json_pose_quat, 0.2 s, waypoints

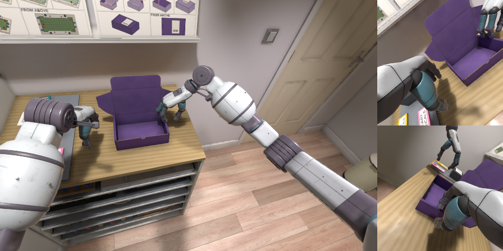R 867 -75 971, 1 7 -100, 25 97 7, 30, tips 22 33 153, 29 82 154, 6 84 154. L 871 262 1014, 0 0 -100, -92 40 0, 74, tips 21 -11 153, 30 -105 154, 6 -105 154. Base. Camera 330 243 1630, 52 -42 -74, -49 -86 14
{"right": {"position": [0.867, -0.075, 0.971], "rotation": [0.000, -0.125, -0.992, -0.037], "gripper": 0.030, "thumb": [0.022, 0.033, 0.153], "index": [0.029, 0.082, 0.154], "middle": [0.006, 0.084, 0.154]}, "left": {"position": [0.871, 0.262, 1.014], "rotation": [0.003, 0.550, -0.835, 0.000], "gripper": 0.074, "thumb": [0.021, -0.011, 0.153], "index": [0.030, -0.105, 0.154], "middle": [0.006, -0.105, 0.154]}, "base": [0.000, 0.000, 0.000]}

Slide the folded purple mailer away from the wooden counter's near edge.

{"right": {"position": [0.866, -0.076, 0.979], "rotation": [0.003, -0.123, -0.992, -0.015], "gripper": 0.034, "thumb": [0.022, 0.032, 0.153], "index": [0.031, 0.088, 0.156], "middle": [0.005, 0.085, 0.156]}, "left": {"position": [0.874, 0.262, 1.014], "rotation": [0.001, 0.548, -0.837, -0.001], "thumb": [0.021, -0.010, 0.153], "index": [0.030, -0.106, 0.154], "middle": [0.006, -0.106, 0.154]}}
